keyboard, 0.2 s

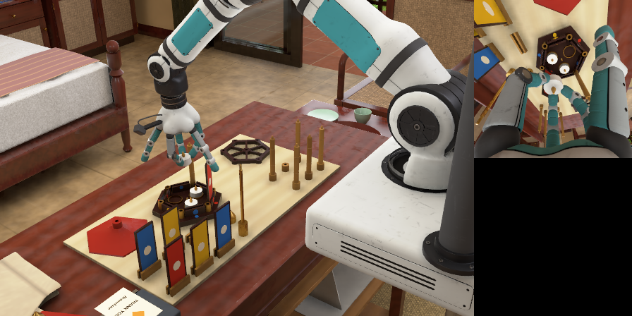R -158 686 1256, 6 99 9, 36 -11 93, 27, tips 0 -22 146, 95 -31 143, 13 18 146, -12 17 146, -96 -31 142. Base. Camera 875, -2 49 87, 100 4 0

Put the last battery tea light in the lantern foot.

> a15 f39 w18 i1 e4 x15
